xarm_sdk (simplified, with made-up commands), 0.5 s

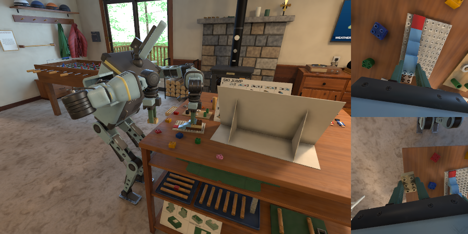R 401 -284 149, 1 1 -100, -19 98 1, 30. L 543 -61 70, -1 1 -100, -16 99 1, 30. Base. Camera 829 -972 540, -36 83 -43, 92 40 0
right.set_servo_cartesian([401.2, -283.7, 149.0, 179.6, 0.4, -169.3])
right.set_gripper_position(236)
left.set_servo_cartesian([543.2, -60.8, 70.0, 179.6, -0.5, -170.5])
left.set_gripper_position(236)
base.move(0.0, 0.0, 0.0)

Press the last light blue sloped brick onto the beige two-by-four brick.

right.set_gripper_position(2)
left.set_servo_cartesian([543.4, -60.9, 54.9, 179.6, -0.5, -170.6])
left.set_gripper_position(0)
base.move(-0.1, -0.1, 0.0)
